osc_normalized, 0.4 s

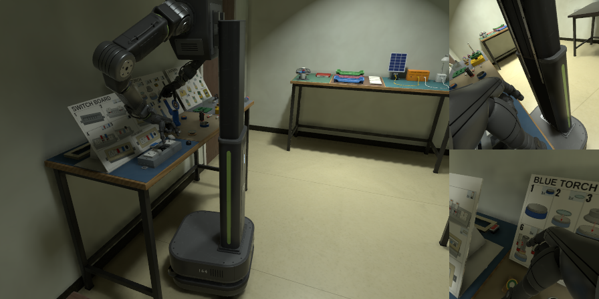R 298 -196 171, 1 59 -81, 100 -5 -3, 61, tips 13 -11 103, 13 89 104, 5 37 62, -8 33 56, -18 33 50. L 123 200 112, -34 10 -94, 38 92 -4, 49, tips 12 3 104, 13 -81 106, 6 -36 62, -8 -34 55, -18 -33 50. Base. Camera -351 1301 567, 19 -90 -40, -98 -21 -1

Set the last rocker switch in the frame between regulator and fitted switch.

[0.000, 0.000, 0.000, 0.000, 0.000, 0.000, -0.51, 0.000, 0.000, 0.000, 0.000, 0.000, 0.000, 0.000, 0.000, 0.000, 0.000, 0.000, 0.000, 0.000, 0.000, 0.000, 0.173, -0.305, -0.052, 0.005, 0.065, 0.453, -0.21, 0.000, 0.000, 0.000, 0.000, 0.000, 0.000, 0.000, 0.000, 0.000, 0.000, 0.000, 0.000, 0.000, 0.000, 0.000, 0.000, 0.000, 0.000]
